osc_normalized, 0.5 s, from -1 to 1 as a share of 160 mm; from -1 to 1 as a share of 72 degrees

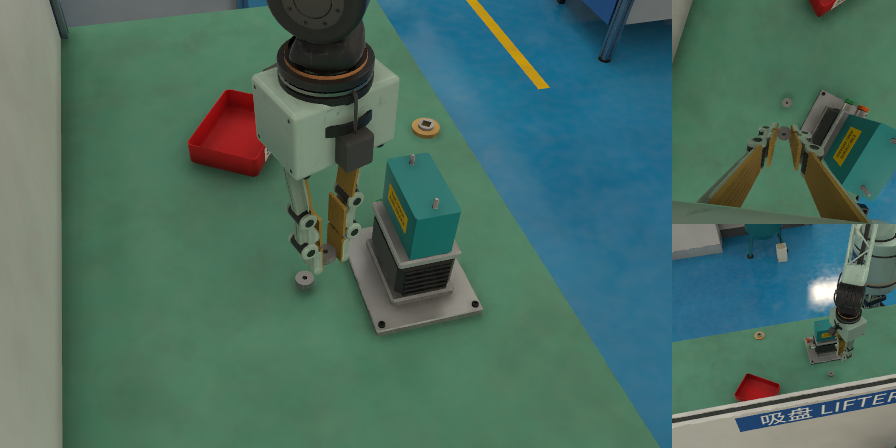R 555 548 132, -1 -2 -100, 6 -100 1, 24. Base. Camera 102 818 732, 58 -36 -73, -50 -87 3

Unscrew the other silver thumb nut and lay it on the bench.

[0.023, 0.065, -0.529, 0.000, -0.005, -0.121, 0.79, 0.000, 0.000, 0.000]
